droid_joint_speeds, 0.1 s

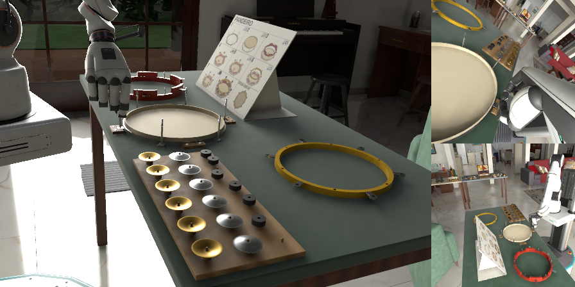R joints -28 15 134 -49 74 135, 372 46 41, 0 0 -100, -30 -95 0, 0, tips 24 56 154, 27 76 157, 9 64 89, -14 60 80, -31 59 72. Torso joints 489. Base. Camera -146 -936 426, 61 69 -38, 76 -64 6

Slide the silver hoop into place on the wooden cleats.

[0.01, 0.03, 0.01, 0.00, -0.04, 0.03, 1.00, 0.000, 0.000, 0.000, 0.000, 0.000, 0.000, 0.000, 0.000, 0.000, 0.000, 0.000, 0.000, 0.000, 0.000, 0.000, 0.000, 0.000, 0.000, 0.00]
